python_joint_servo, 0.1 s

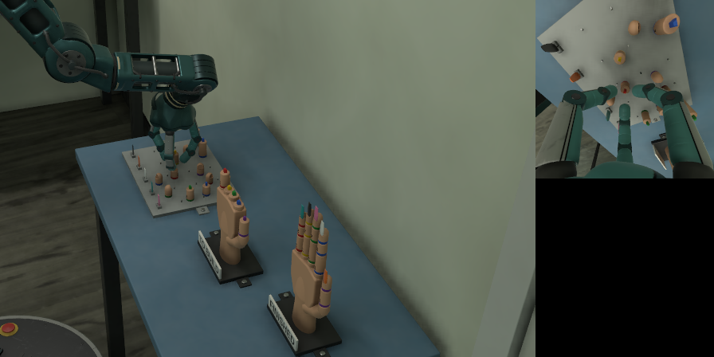R joints -36 25 55 33 -103 56, 358 271 58, 0 0 -100, 94 -33 0, 27, tips 0 -22 152, 19 11 153, -19 11 152. Torso joints 811. Base. Camera 905 -1133 1088, -19 79 -58, 96 27 5
arm.servo_j([-0.625, 0.428, 0.964, 0.571, -1.802, 0.979])
arm.gripper.move(0.027)
arm.move_thumb(0.000, -0.022, 0.152)
arm.move_index(0.019, 0.011, 0.153)
arm.move_middle(-0.019, 0.011, 0.152)
torso.move(0.811)
base.move(0.000, 0.000, 0.000)

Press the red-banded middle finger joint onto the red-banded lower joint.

arm.servo_j([-0.624, 0.428, 0.965, 0.571, -1.801, 0.980])
arm.move_thumb(0.000, -0.021, 0.152)
